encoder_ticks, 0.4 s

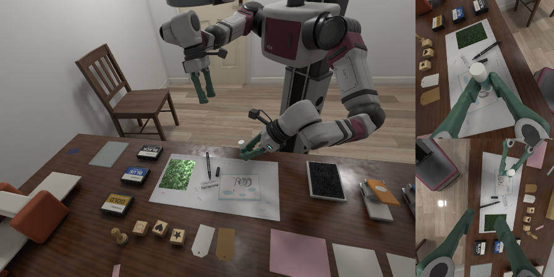R joints 89 -3 36 -147 109 -92, 523 97 1016, -1 28 -96, 80 57 16, 42. L joints 19 49 91 -104 74 -41, 496 268 871, 47 -48 -74, -73 -68 -3, 18. Torso joints 675. Camera 778 627 1347, -30 -69 -66, -86 50 -13
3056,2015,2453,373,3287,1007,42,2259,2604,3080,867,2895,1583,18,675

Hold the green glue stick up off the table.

2980,1999,2533,385,3261,1207,42,2355,2501,2937,904,3007,1374,0,675
